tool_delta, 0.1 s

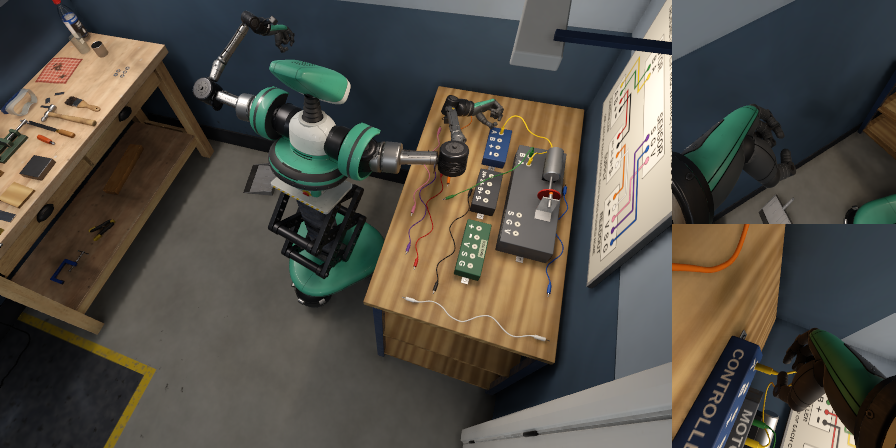R 515 1257 1143, 71 38 -59, 64 -2 77, 5, tips 17 32 106, 18 61 108, 6 43 74, -10 40 66, -22 39 59. L -332 1120 1543, 28 94 -19, -49 -3 -87, 9, tips 17 -30 106, 18 -64 108, 6 -43 74, -10 -40 66, -22 -39 60. Base. Camera 1347, -10 86 50, 99 11 0

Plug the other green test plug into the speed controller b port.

R491496466500506500504t500497500i499503500m500500500r500500500l501500499 L500500500500500500501t500500500i500500500m500500501r500500500l501500500 B500500500
